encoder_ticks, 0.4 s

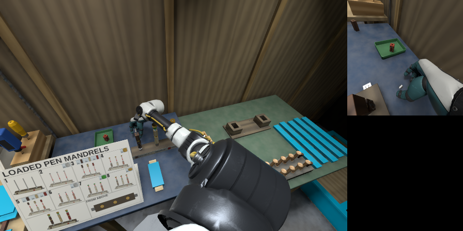R joints 19 34 68 56 -61 -8, 506 -428 856, -6 35 -94, 100 -5 -8, 31, tips 15 16 126, 15 80 127, 6 44 74, -10 40 66, -21 39 60. Torso joints 447. Base. Head -58 45. Camera 35 -75 1552, 38 -60 -71, -85 -53 0
2269,2434,2821,2681,1351,1960,31,15,16,126,15,80,127,6,44,74,-10,40,66,-21,39,60,447,0,0,2048,1390,2558

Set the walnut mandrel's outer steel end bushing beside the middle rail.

2269,2434,2821,2681,1351,1960,72,15,-13,123,15,106,123,6,44,74,-10,40,66,-21,39,59,447,0,0,2048,1390,2558
